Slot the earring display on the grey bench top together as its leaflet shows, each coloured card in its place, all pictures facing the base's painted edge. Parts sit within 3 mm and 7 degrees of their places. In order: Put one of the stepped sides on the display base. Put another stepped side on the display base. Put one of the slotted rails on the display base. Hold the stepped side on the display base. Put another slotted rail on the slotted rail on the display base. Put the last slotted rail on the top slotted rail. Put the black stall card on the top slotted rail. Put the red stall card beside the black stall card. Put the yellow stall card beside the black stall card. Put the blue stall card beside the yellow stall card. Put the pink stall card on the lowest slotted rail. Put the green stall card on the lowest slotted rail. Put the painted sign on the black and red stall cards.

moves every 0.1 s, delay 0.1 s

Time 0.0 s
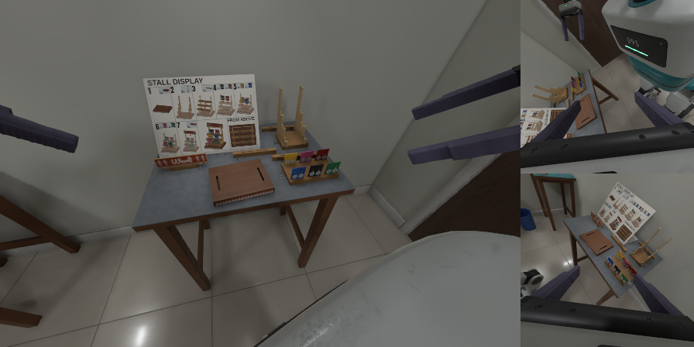C541 R568540321442567546551486585128e630540236 L451531274569567528499539408128e372540214 E472543

hold
B504500495
B514500481
B528499463
R500501502 L500501503 B539498448
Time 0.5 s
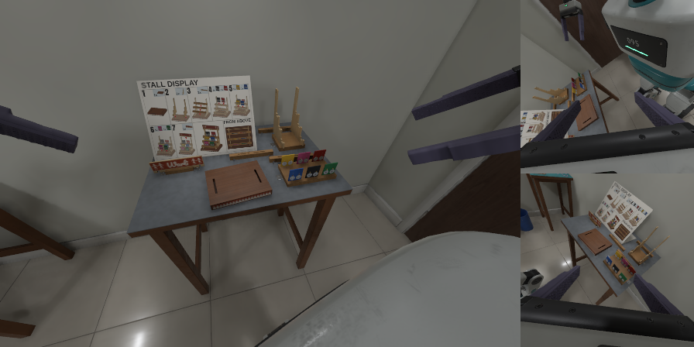C541 R568539321442567546551486585128e630540237 L451531274568567528499540408128e373540211 E472543

B545498440
R501500500 B546498439
B541498445
B531498457
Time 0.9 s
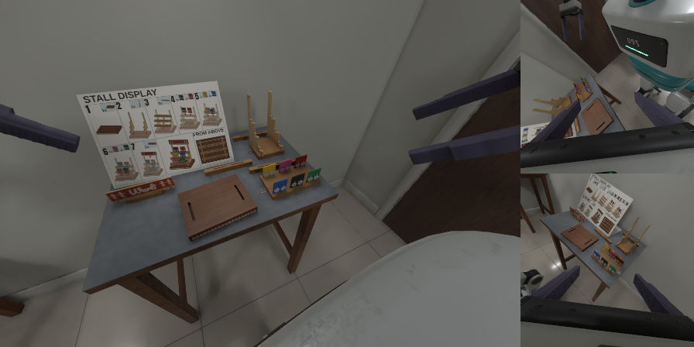C541 R569539321442567546551486585128e630540236 L451531274569567528499539408128e374540209 E472543

B518499474
R500500499
L499499497
hold
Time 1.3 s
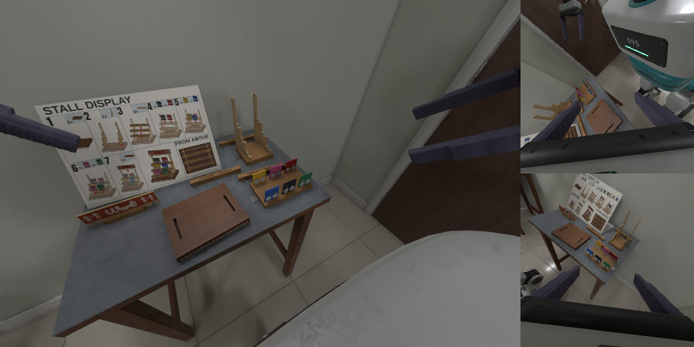C541 R568540321442567546551486585128e630540235 L451531274569567528499539408128e372540214 E472543

L500500500
hold
hold
hold
E513503
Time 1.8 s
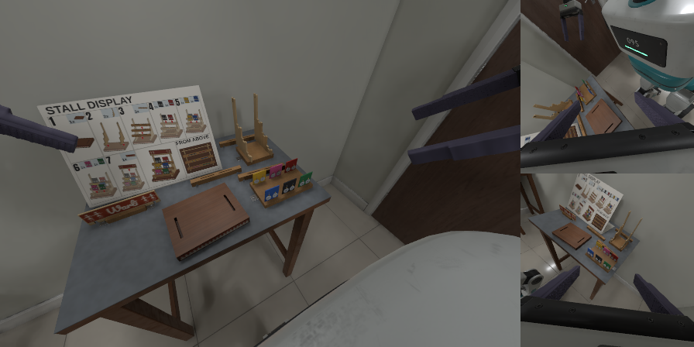C541 R568540321442567546551486585128e630540236 L451531274569567528499539408128e372540214 E472543

E535509
E554514
E555514
E538509
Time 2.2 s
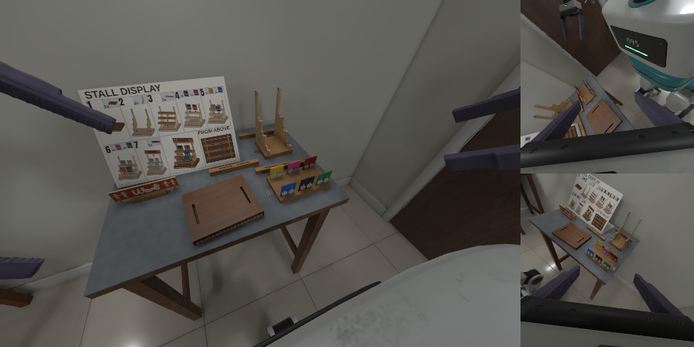C544 R584539308451567556565486574128e629539213 L459530282572567515482539410128e371539237 E482545

hold
hold
hold
hold
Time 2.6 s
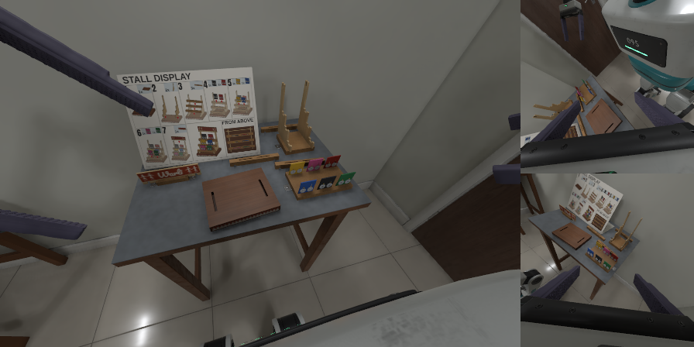C545 R589538302455567559570486570128e627539204 L463530285573567510476539411128e372539246 E486546

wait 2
R494504508500501500460 L495505508498498500460
R488508518500502500460 L489511517496496500460
R481512530499504501460 L482519527494493499460
R477515538499506502500 L478523535493491499460
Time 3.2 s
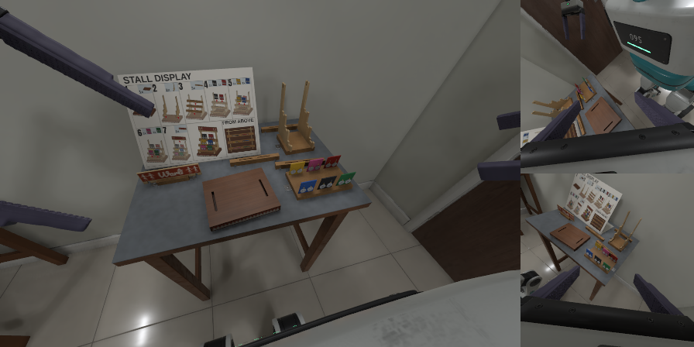C545 R586540306456567559571486569128e628538206 L461532288573567511479537409125e372540246 E486546

R474516542499506501460 L475525539492490500460
R474516543500507501460 L475526539492490500460
R474515544500507502460e511486545 L475525539492490500460
R474514543500507502468e509492553 L475525539492490500460
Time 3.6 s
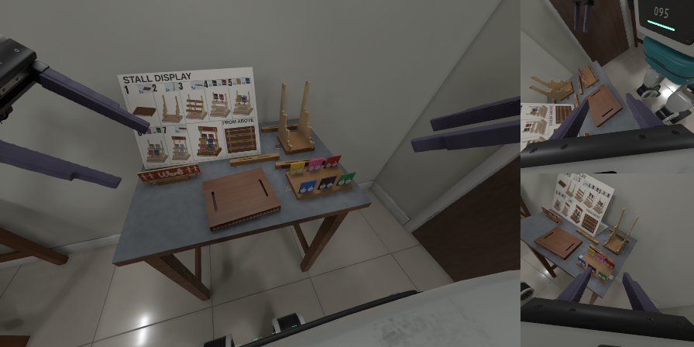C545 R574548326461568562578489561053e634528225 L449544307572568513494524403088e373545246 E486546

R474515544500508502500e506497558 L475525540492490500500
R473516543500508502500e502504561 L475525539492490500500
R473516542500507502500e496513565 L475525539493489500460
R473516542499507501500 L476526538493489500460
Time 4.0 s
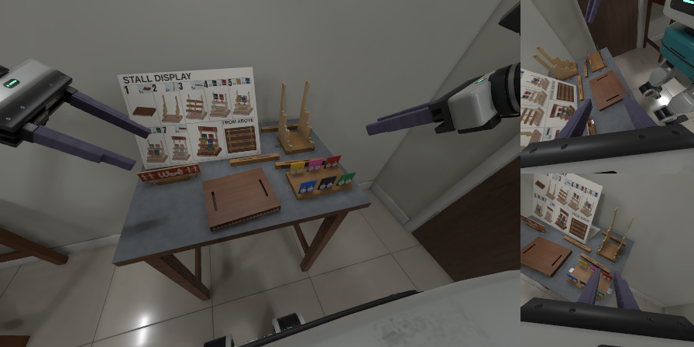C545 R562555345466568565585492553032e635530252 L438555324571569514509511401052e376547252 E486546

R471516541499508501500 L478525534493491500475
R470516541500508502500 L482522528494492500500
R470516540500508502500 L488516519496494500500
R470517539500508501500 L493510512498496501500
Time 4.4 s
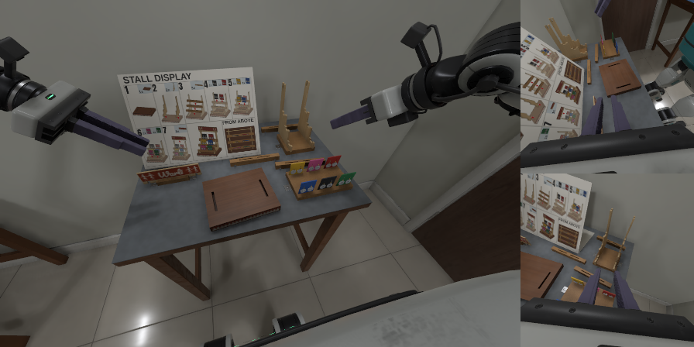C545 R549562363471568567590496544032e626540279 L429566337570570515521501402019e380547257 E486546

R469518538500507501500 L496506506
R469518538500507501500
R470519538499508501500
R472519537499508501500
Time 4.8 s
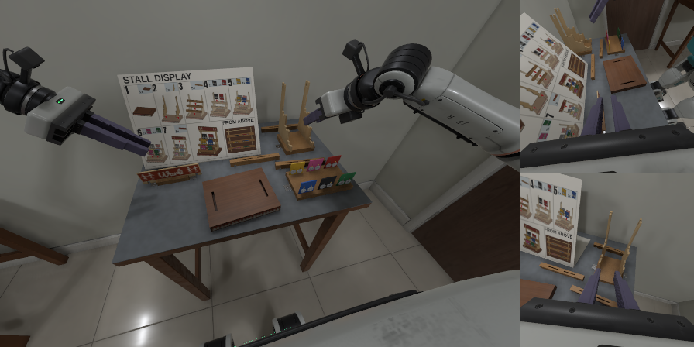C545 R536570379477569569594498534032e610549298 L428568339569571516523500403019e381547258 E486546

R476519534500507501500
R481518530500506501500
R489514522500504501500
R495510514
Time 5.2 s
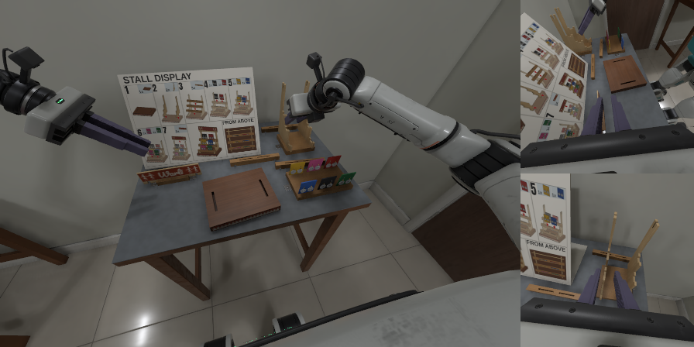C545 R526578392482570569597500526032e599553305 L428568339568571516523500403019e381547258 E486546

R499504507501501500500
hold
R500500500
hold
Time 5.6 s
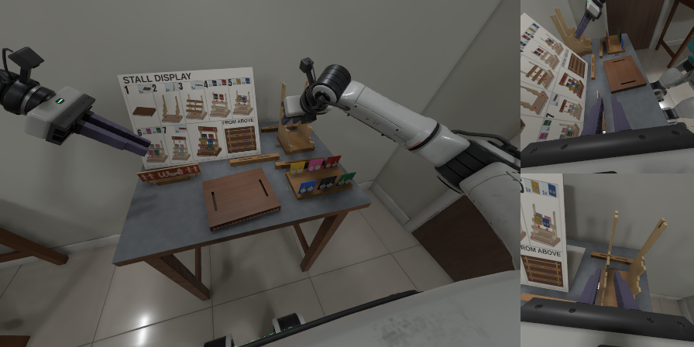C545 R525580395483570570597500524032e596554307 L428568339568571516523500403019e381547258 E486546

R500501501
R499506506
R496512512
R495519518
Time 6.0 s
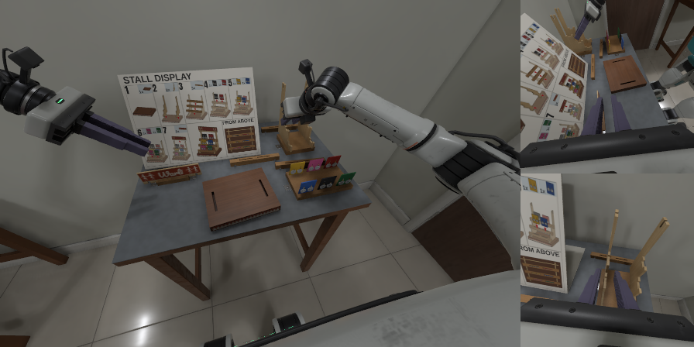C545 R524582397483569570597500524032e595554307 L428568339568571516523500403019e381547258 E486546

R495523522
R495521521
R495516517501501500500
R497511512
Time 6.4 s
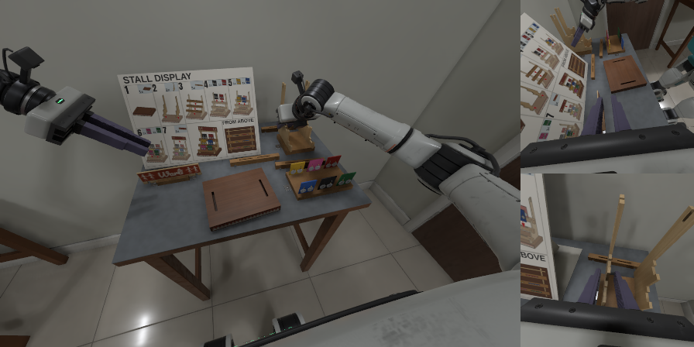C545 R522591406483570570597500524032e589557309 L428568339568571516523500403019e381547258 E486546

R498508507
R500504504
R500501501
hold
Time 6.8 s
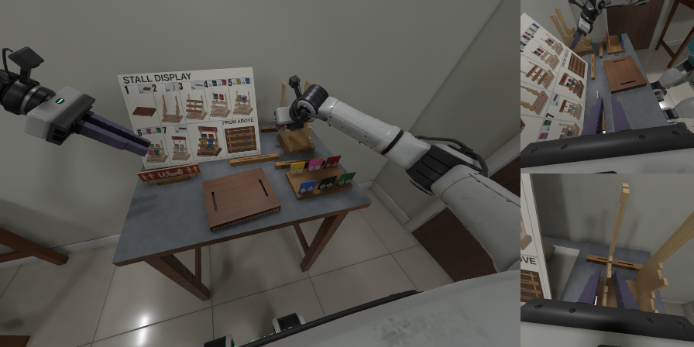C545 R521594409483569570597500523032e586558310 L428568339568571516523500403019e381547258 E486546

R500500500500500500468
hold
hold
hold
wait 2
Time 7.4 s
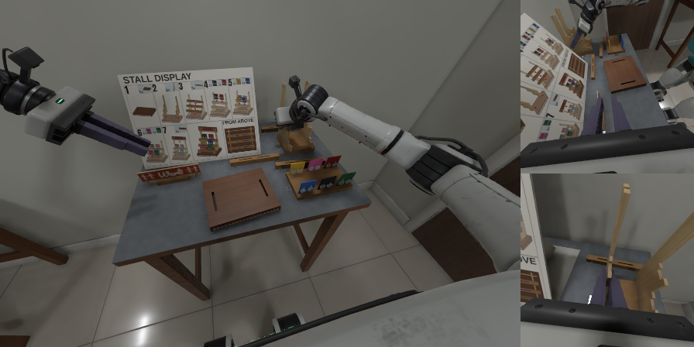C545 R521594409483569570597500523005e586558310 L428568339569571516523500403019e381547258 E486546

hold
hold
R500491500
R500482499
R498469497500499500500
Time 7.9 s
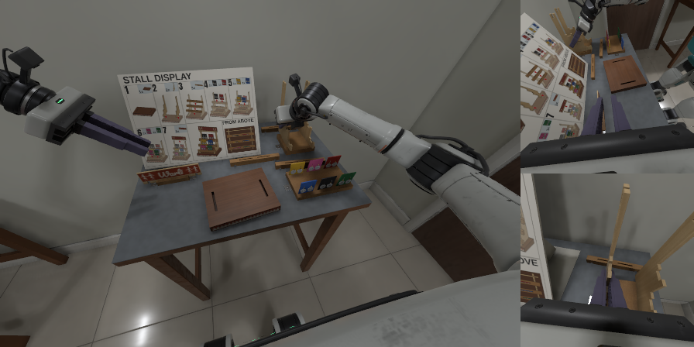C545 R521591409483569570597500523006e586558310 L428568339569571516523500403019e381547258 E486546

R494462493e500482505
R487462483500499500500e500481505
R479468473500499500500e497488504
R474478466500499500500e495494503
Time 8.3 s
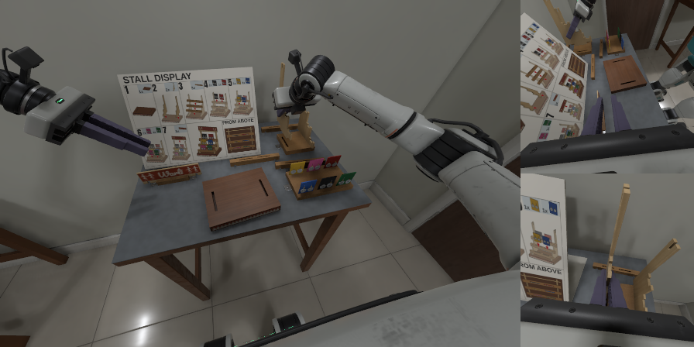C545 R516575402482569570597500525006e586550312 L428568339569571516523500403019e381547258 E486546

R470488462499498500500
R469496460
R469501460500499500500 L500500500
R468503459500499500500
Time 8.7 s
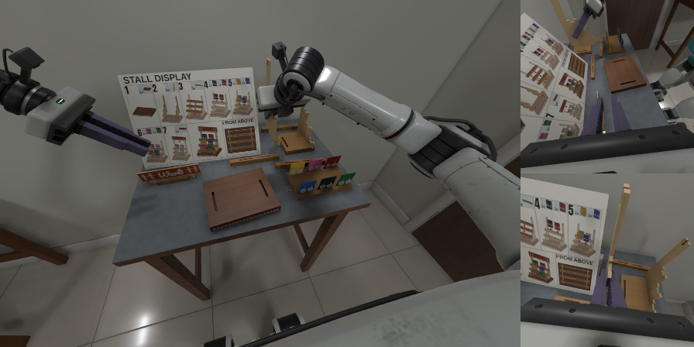C545 R505572387481569570596500526006e584550313 L428568339569571516523500403019e381547258 E486546

R468503460499498500500
R467504460
R468505461
R467505461500499500500
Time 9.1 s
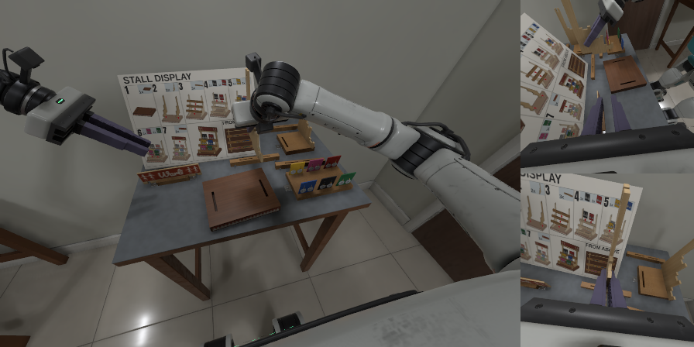C545 R489573367480569569596500528006e573553315 L428568339568571516523500403019e381547258 E486546

R467505461500498500500e473496505
R467506461500498500500e473483506
R466507462e472478506
R467511462499498500500e470477504
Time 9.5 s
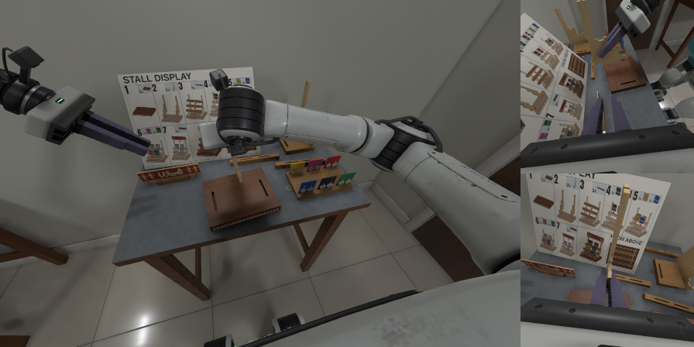C545 R474576350478568569595500530006e560547318 L428568339568571516523500403019e381547258 E486546

R469515464e468481501
R475519471e473492499
R482523480499499500500
R490521489
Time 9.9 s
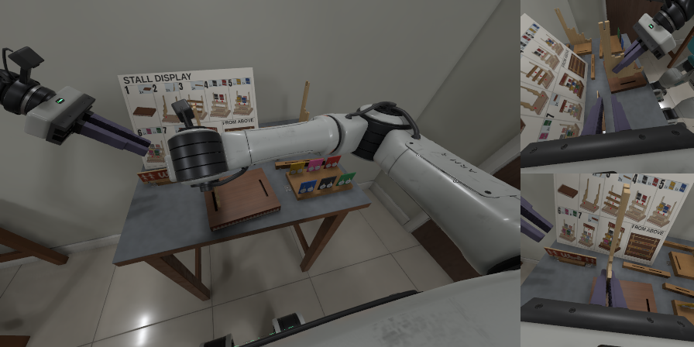C545 R464583338477569569595500532006e550542318 L428568339569571516523500403019e381547258 E486546

R496515495500499500500
R499508498
hold
hold
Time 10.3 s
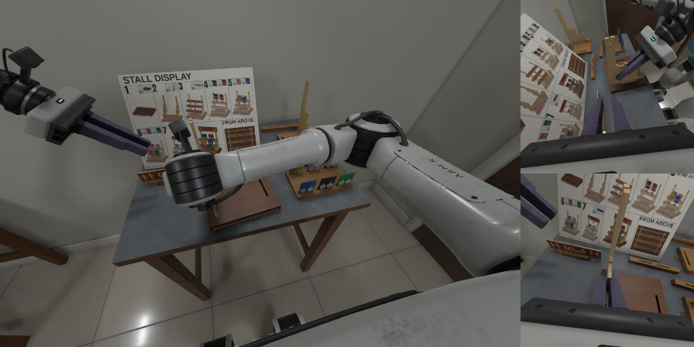C545 R462588336477569568594500533006e548546317 L428568339569571516523500403019e381547258 E486546

R500500500
R500502500
R500504500
R500504500
R500503500
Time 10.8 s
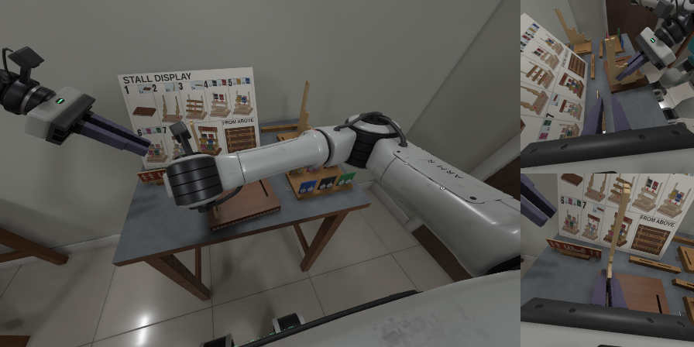C545 R462590336477569568594500533006e547546317 L428568339569571516523500403019e381547258 E486546

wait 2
R500499500
R500497500
R500494500
R500495500
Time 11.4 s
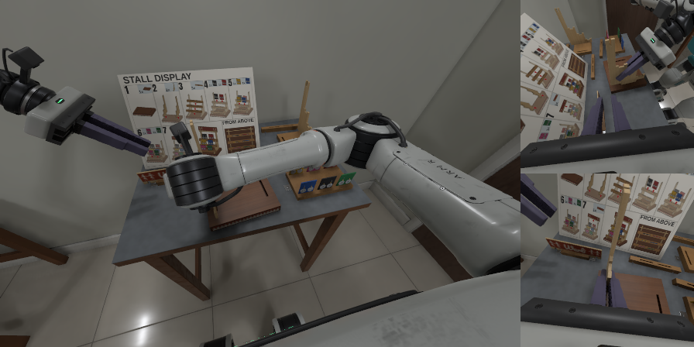C545 R462589336477569568594500533006e548546317 L428568339569571516523500403019e381547258 E486546

R500497501
hold
hold
hold
